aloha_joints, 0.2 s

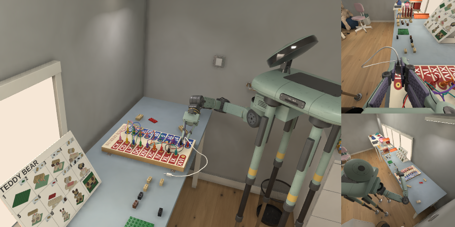R joints 18 74 -73 129 -76 56 -17, 379 426 940, -48 71 -51, 83 56 0, 11. Torso joints 597. Base. Camera -531 1322 1749, 67 -57 -47, -62 -78 7
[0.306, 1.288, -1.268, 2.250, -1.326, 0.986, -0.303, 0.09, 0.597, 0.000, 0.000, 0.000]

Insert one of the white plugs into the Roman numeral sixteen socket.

[0.430, 1.074, -1.380, 2.264, -1.331, 0.938, -0.511, 0.00, 0.597, 0.000, 0.000, 0.000]
